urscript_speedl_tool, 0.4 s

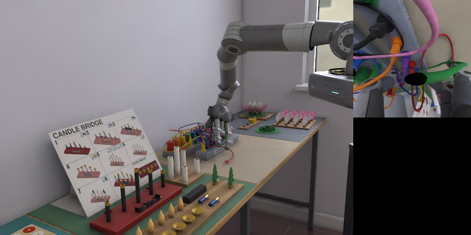R 138 503 1617, -36 89 -27, 52 -5 -85, 5, tips 0 -16 157, 30 94 176, 0 13 159, -30 105 172. Base. Camera 570, -1 23 97, 100 4 0

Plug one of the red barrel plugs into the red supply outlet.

speedl(in_tool([0.010, -0.002, 0.019, 0.00, 0.00, 0.00]), a=5)
rq_move(255)
set_thumb([0.000, 0.000, 0.000])
set_index([0.000, 0.000, 0.000])
set_middle([0.000, 0.000, 0.000])
set_ring([0.000, 0.000, 0.000])
set_base([0.000, 0.000, 0.000])
